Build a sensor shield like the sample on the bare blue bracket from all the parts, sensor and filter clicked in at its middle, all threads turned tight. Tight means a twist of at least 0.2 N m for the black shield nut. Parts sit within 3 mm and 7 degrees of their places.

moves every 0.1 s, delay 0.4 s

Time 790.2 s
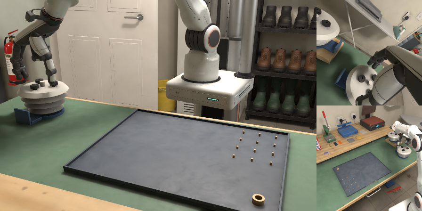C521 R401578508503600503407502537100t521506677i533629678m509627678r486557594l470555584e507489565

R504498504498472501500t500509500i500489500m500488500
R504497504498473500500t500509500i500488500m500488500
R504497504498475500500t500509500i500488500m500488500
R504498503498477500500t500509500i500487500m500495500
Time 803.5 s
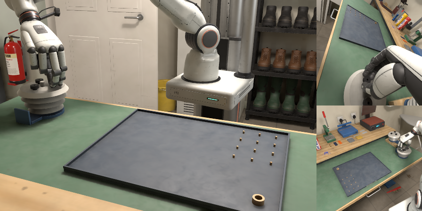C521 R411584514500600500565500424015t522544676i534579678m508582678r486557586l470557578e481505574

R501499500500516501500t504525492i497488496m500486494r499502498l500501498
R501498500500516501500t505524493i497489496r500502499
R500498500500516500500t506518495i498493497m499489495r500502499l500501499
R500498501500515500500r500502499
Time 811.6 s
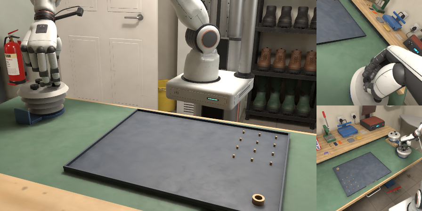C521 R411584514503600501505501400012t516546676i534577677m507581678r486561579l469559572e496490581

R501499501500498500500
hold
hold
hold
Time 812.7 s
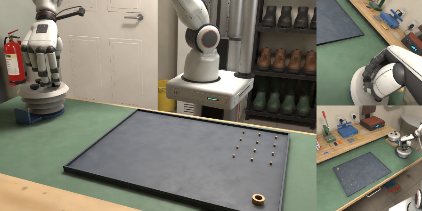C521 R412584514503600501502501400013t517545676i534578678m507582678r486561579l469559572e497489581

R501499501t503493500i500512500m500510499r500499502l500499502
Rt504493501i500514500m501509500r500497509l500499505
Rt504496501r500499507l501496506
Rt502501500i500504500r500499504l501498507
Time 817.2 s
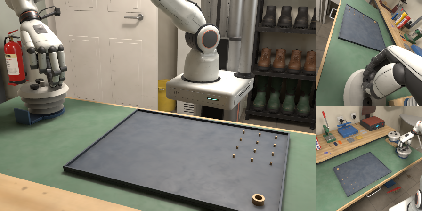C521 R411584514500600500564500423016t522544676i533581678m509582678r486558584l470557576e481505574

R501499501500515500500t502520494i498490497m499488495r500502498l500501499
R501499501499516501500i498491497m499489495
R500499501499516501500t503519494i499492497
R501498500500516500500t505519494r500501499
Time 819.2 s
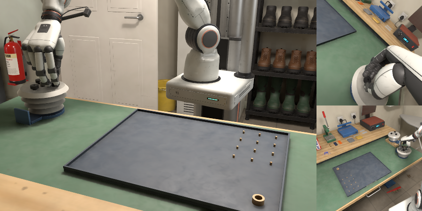C521 R412584514502600500487500401012t515547675i534578677m509584678r486561579l469559572e501486582

Rt503505499i499498500m499496499
Rt500499500i500501500m500501500
Rt500499500m501501500
R500499501t501498499i500502499m501501499
Rt501498500i500502500m500502500
Rt503494500i500509500m500507499r500499502l500499502
Rt504493501i500513500m499509499r500499505l501497504
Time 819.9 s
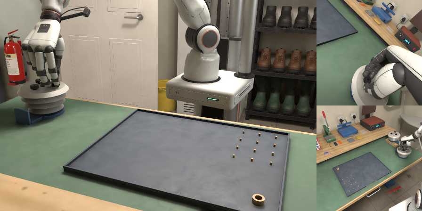C521 R412584514502600500487500401016t514545675i535580677m509586679r486561579l469559572e501486582

R501499500t505496501i499513500m499506499r500498505l502496506
Rt504500501i499506501r500498509l501498507
Ri499500501r500499506
Rr500500505l501499504
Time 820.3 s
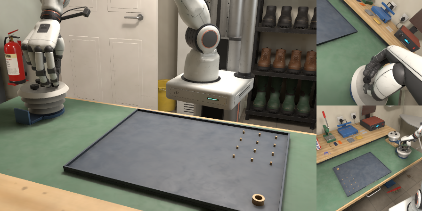C521 R411583514502600500487500401029t517540675i535589677m510592678r486560581l469558574e501486582

R501499501500499500500r500500503l501500502
R501498501500493500500r500500503l500500503
R501499500500486500500l500500502
R501500500500480500500r500499502l500500502
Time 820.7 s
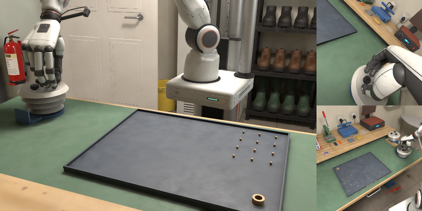C521 R411583514502600500487500401033t521539676i534594678m509594677r486558590l470556581e501486582

R500500500500476500500
R500499500500475500500
R501500500500474500500
R501500500500474499500
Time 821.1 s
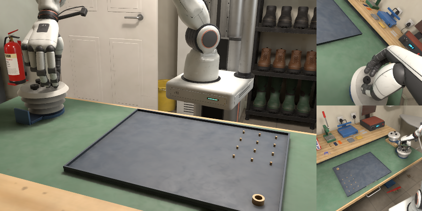C521 R412583514501600500506500400033t521539676i534593678m509594677r486558593l470555584e497489581

R500500500500476499500
R500500501501479499500
R501500501501484499500
R501500500500492499500
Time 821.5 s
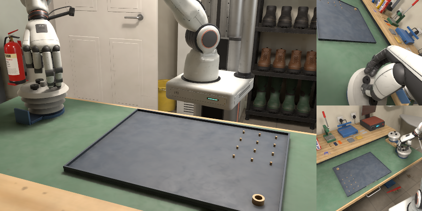C521 R411583514500600500543500410033t521539676i534593678m509594677r486557594l470555585e487497577

R501499500
R501499501501500500500
hold
hold
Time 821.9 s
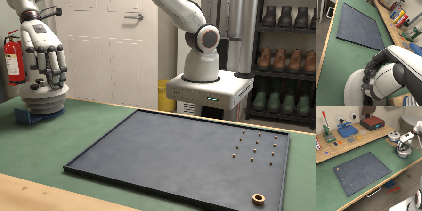C521 R411584514501600499563499422033t521539676i534593678m509594677r486557594l470555585e481504574

R502499500t501503500i500497500m500498500
Rt501504500i500495500m500496500
Ri500495500
Rt500504500i500495500m500496500
Rt500499500i500495500m500496500
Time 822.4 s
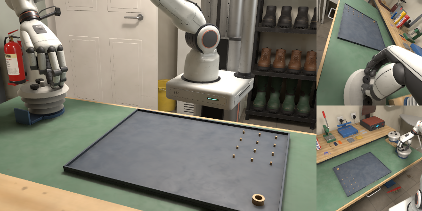C521 R411584514501600500563500422033t521540676i534593678m509594677r486557594l470555585e481505574

Ri500495500m500496500
R502499500t500498500i500495500m500496501
Ri500495500m500496500
Ri500494500m500496500
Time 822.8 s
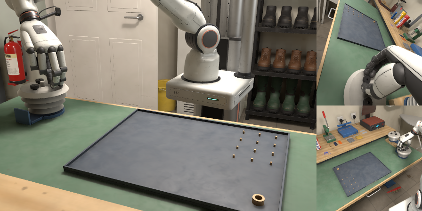C521 R411584514501600500563500422024t521543677i534587678m509590677r486557594l470555585e481504574

Ri500499500m500495500
Rm500495500
Rm500495500
Rt501507499i499494499m500498499
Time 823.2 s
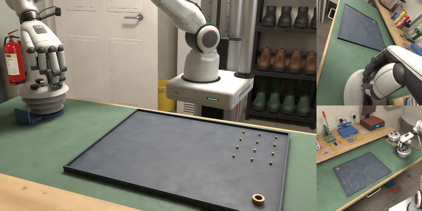C521 R412584514501600500563500422021t521541677i534582679m509585678r486557594l470555585e481504574

Rt502519495i498489496m500493496r500501496l501501497
Rt503529491i497484494m499488493r500500496l501501496
Rt503530490i497484494m499487493r500500496
Rt503530490i496483494m499486493r500500496l501501496
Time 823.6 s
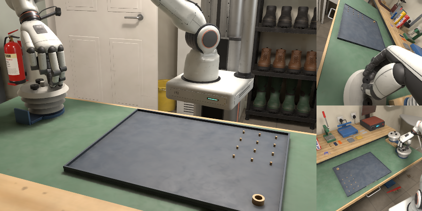C521 R412584514501600500563500422019t521541677i534581679m509581679r486557594l470555585e481504574

Rr500500496
Rr500500496l501501497
Rr499501496l500501497
hold
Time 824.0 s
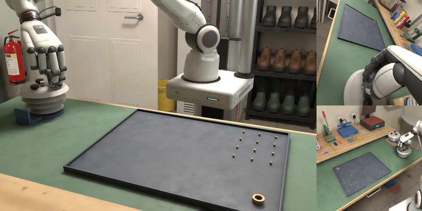C521 R412584514501600500563500422015t521544676i534579678m508580677r486557589l470557580e481504574

Rr499501496l500500497
Rm499487494r500501496l500501497
hold
R500499501500506500500
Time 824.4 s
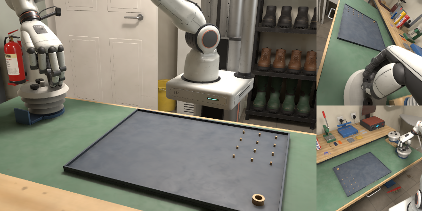C521 R412584514501600500563500422015t521544676i534580679m509580677r486558584l470558576e481504574

R501499501500512500500t503529490r499502499l500501499
R501499501500515501500
R501499501500515501500
R501499501500515501500
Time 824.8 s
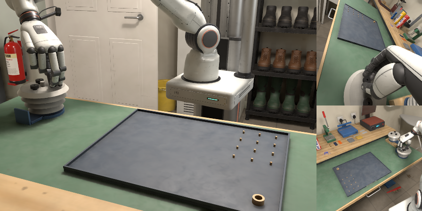C521 R412584514501600500560500420015t521544676i534580679m508580678r486559580l469559573e482504574

R500498501499515501500
R500498500499515500500
R500498500500515500500
R501498500501515501500t509528491i497486494m500485493r500501499
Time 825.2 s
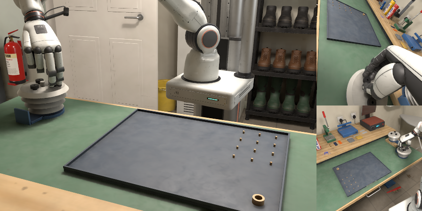C521 R412584514501600501541500409014t518544676i533578678m508581678r485560580l469560573e487497577

R501498500500515501500
R501498500500515500500
R501498501500515500500t512528491
R501498501500515501500
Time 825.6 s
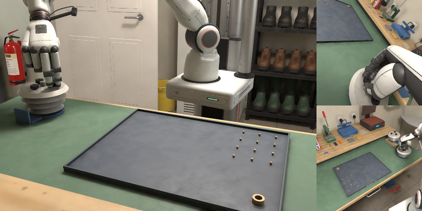C521 R412584514502600501520501402012t516545675i534576678m508581678r485560580l469560573e492492579

R501498501500515501500
R501498501500512500500t514528491m499483492
R501498501500508500500
R501498501500505500500
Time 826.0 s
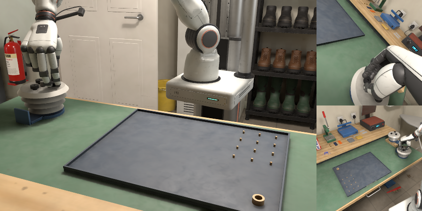C521 R412584514503600500497501400012t515545675i534575677m509582678r486561579l469560572e498488581

R501498501500505500500t515528491
R501498501500506500500
R501498501500506501500t516528490
hold
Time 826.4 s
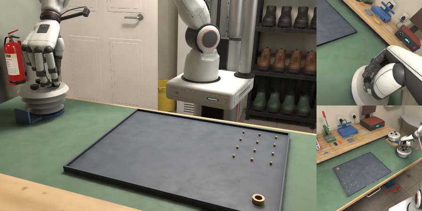C521 R412584514503600500485500401012t515545675i534575677m509582678r486561579l469560572e501486582

R501498501500502500500
hold
hold
R501498501500502500500t515529490m499482491
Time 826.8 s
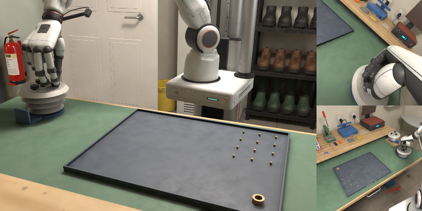C521 R412584514503600500479500402012t517545676i534575677m509582678r486561579l469560572e503485583

R501498501500506500500
R501498501500508500500
R501498501500509500500
R501498501500509500500t516529490
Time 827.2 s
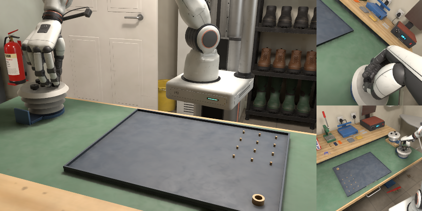C521 R412584514503600499478500402012t518545676i534576677m509582678r486561579l469560572e503485583

R501498501500509500500
R501498501500507500500
hold
hold
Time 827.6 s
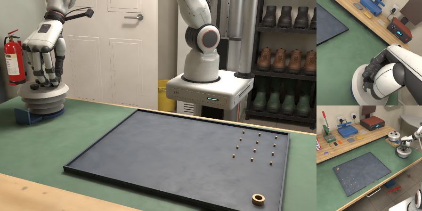C521 R412584514503600499467500406012t518545676i534576677m509583678r486561579l469560572e506483583

Rt512521494i497490496m499486494
Rt504507498i499496499m500495498
Rt500499500i500501500m500501500
Rt500499500i500501500m500501500
R501498501t501498500i500502500m500501500
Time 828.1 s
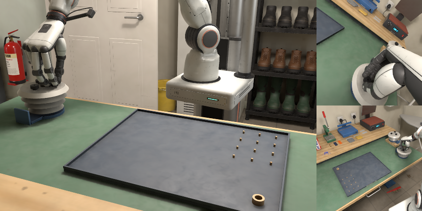C521 R412584514503600499462500407013t519545676i534576678m509583678r486561579l469560572e507483584

Rt501498500i500502500m500501500
Rt501495500i500508500m500506499r500499502l500499502
Rt501493500i500516500m500510498l500500504
Rt502496501i499516500m500509499r500497509l500498505
Rt502500501i499508500m500504500r500498506l502497508
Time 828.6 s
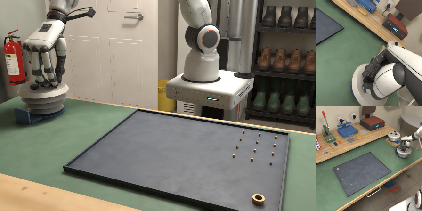C521 R412583514503600499461500408018t519543676i535579678m509585679r486561579l469560572e507483584

Ri499501500r500499504l501498505
Rt500502500i500498500m500499500r500498504
R501498500500499500500t500501500r500498504l500500502
R501498500500493501500r500499504
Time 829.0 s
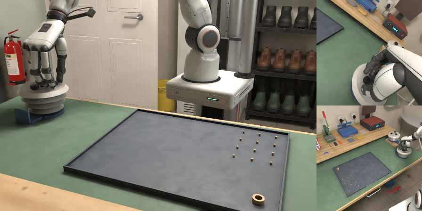C521 R412583514503600499461500408037t520537676i534595678m509595677r486558585l468558577e507483584

R501499501500486501500r500500503l501500502
R501500501500480500500r500501502l501499502
R500500501500476500500r500501502
R500500500500473500500
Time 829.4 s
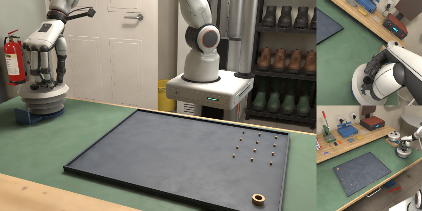C521 R412583514503600499463500407034t521539677i534594678m509594678r486556590l469557582e507483583

R500500500500472500500
R501500501500473500500
R501499501500473500500
R501499501500473500500
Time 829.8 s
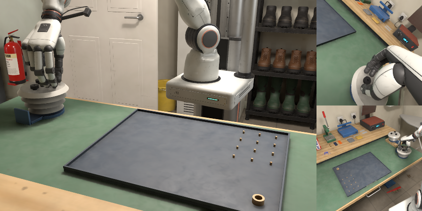C521 R412583514501600500494500400034t521539677i534594678m509594678r486557593l470556584e498488581

R501500500500474499500
R501500500501478499500
R501500500501483499500
R501499501501490499500
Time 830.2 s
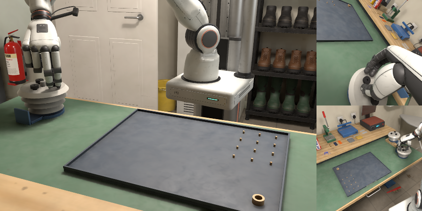C521 R412583514500600500535500406034t521539677i534594678m509594678r486557593l470556584e489496578

hold
hold
hold
R501501500t500504500i500497500m500498500
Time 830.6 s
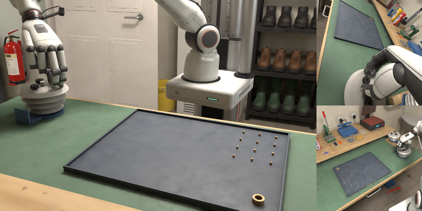C521 R412583514500600500562500421034t521539677i534594678m509594678r486557593l470556584e482503574

Rt500506500i500495500m500496500
R501500500i500495500m500496500
Rt500506500i500495500m500496500
Rt500500499i500495500m500495500
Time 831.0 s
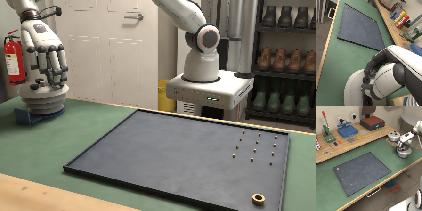C521 R411583514500600500562500422033t521539677i534594678m509594678r486557593l470556584e482504574

Ri500495500
Ri500495500m500495500
Ri500495500m500495500
Rt500499500i500495500m500495500
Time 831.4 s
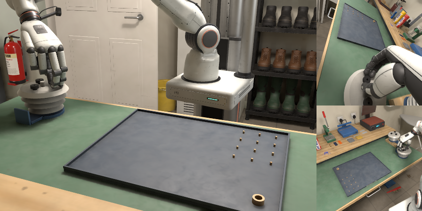C521 R411584514500600500562500422023t521544677i534587678m509589678r486557593l470556584e482504574

Ri500494500m500495500
Rt500505499i499497499m500498499
Rt501517496i498494497m499494497r500501497l500500498
Rt503528492i497489495m499490494r500500496l501500496
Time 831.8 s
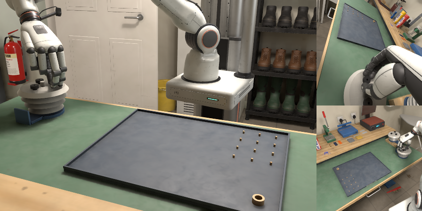C521 R412584514501600500562500422019t521542676i534582678m509583678r486557593l470556584e482504574

Rt503529490i497486494m499487493r500500496l501501496
Rt503529491i497485495m499486494r500500496l501501496
Ri497485494r500500496l501501497
R502499500500501501500r500501496l501501497
